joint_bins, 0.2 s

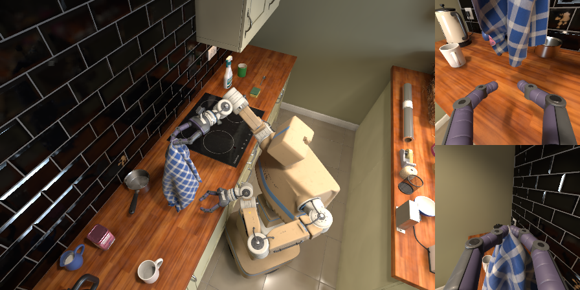R joints 146 12 -83 58 -58 -8 -145, 559 -71 1495, 92 38 -8, 38 -93 -1, 0, tips 0 -5 146, 0 9 148. L joints 79 4 -94 114 47 -101 135, 484 -16 1041, 91 -19 -38, -21 -98 0, 32, tips 0 25 146, 0 -24 147. Torso joints 440. Camera 625 515 2165, -24 -60 -77, -94 34 3

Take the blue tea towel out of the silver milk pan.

128 128 128 128 128 128 128 0 128 128 128 128 128 128 123 119 132 110 128 132 125 72 128 129 128 128 126 128 128
